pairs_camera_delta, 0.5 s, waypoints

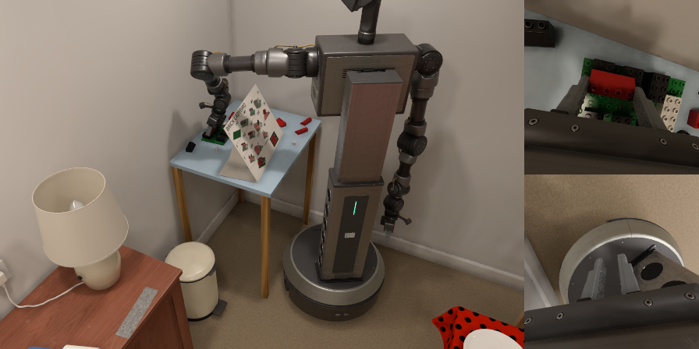R 631 316 2124, 1 86 50, -38 47 -80, 20. L -259 -231 2165, -34 59 73, 36 -64 68, 63. Base. Camera 2042, 0 -77 -63

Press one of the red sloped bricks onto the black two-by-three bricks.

R: position x=-1 y=+0 z=-1 rotation rx=-0.3 ry=-0.1 rz=-0.2 | L: position x=-1 y=+8 z=+7 rotation rx=-0.3 ry=-0.1 rz=-0.9 grip=-11
